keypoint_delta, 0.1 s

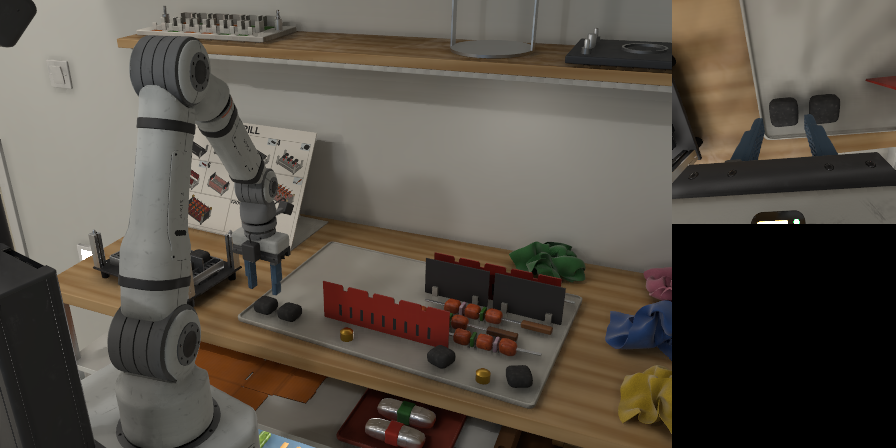R -170 710 1253, 0 100 1, 87 0 -49, 49. Base. Camera 1638, -1 42 91, 100 3 0

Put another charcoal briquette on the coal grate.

R499519499491500506508500495 B500500500
